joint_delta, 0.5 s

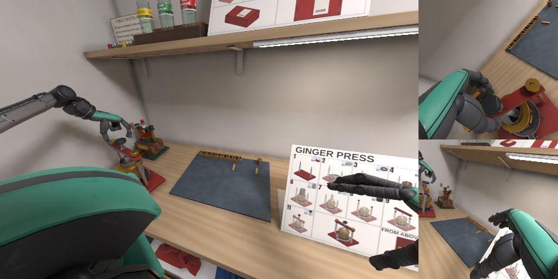R joints 65 65 -61 131 106 -29 -3, 375 1 272, -4 64 -77, 49 68 54, 96, tips 15 -12 123, 21 106 124, 4 106 125, -13 107 122, -28 104 102. L joints 83 131 -74 83 118 -68 -37, 179 720 263, 0 0 -100, -98 -20 0, 61, tips 15 -9 124, 24 -85 125, 6 -85 125, -10 -41 65, -21 -40 57. Torso joints 294. Base. Head 46 26. Camera 98 66 527, 59 64 -48, 71 -70 -5

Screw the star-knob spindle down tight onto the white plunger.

R500499499500499500500500 L530632537729481494620535t500520499i500481500m500478500r500500500l501500502 B500500500 E499500
